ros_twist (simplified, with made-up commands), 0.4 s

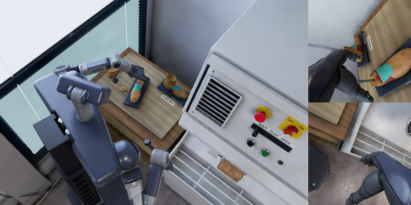R 223 -270 238, -42 0 -91, 91 0 -42, 96, tips 15 -12 123, 21 106 124, 4 106 125, -13 107 122, -28 104 102. L 494 282 165, 34 22 -91, -55 84 0, 96, tips 15 12 123, 23 -105 124, 6 -106 125, -10 -40 66, -21 -39 60. Base. Camera -112 -570 1666, 33 38 -86, 81 -59 6

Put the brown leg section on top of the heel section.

right_twist: {linear: {x: 0.000, y: 0.000, z: 0.000}, angular: {x: 0.00, y: 0.00, z: 0.00}}
right_gripper: {position: 0.096}
right_thumb: {thumb_x: 0.000, thumb_y: 0.000, thumb_z: 0.000}
right_index: {index_x: 0.000, index_y: 0.000, index_z: 0.000}
right_middle: {middle_x: 0.000, middle_y: 0.000, middle_z: 0.000}
right_ring: {ring_x: 0.000, ring_y: 0.000, ring_z: 0.000}
right_little: {little_x: 0.000, little_y: 0.000, little_z: 0.000}
left_twist: {linear: {x: -0.010, y: 0.033, z: 0.084}, angular: {x: -0.04, y: 0.05, z: 0.42}}
left_gripper: {position: 0.094}
left_thumb: {thumb_x: 0.000, thumb_y: -0.013, thumb_z: 0.001}
left_index: {index_x: 0.000, index_y: 0.023, index_z: 0.003}
left_middle: {middle_x: -0.001, middle_y: 0.014, middle_z: 0.000}
left_ring: {ring_x: 0.000, ring_y: 0.000, ring_z: 0.000}
left_little: {little_x: 0.000, little_y: 0.000, little_z: 0.000}
cmd_vel: {linear: {x: 0.000, y: 0.000}, angular: {z: 0.000}}
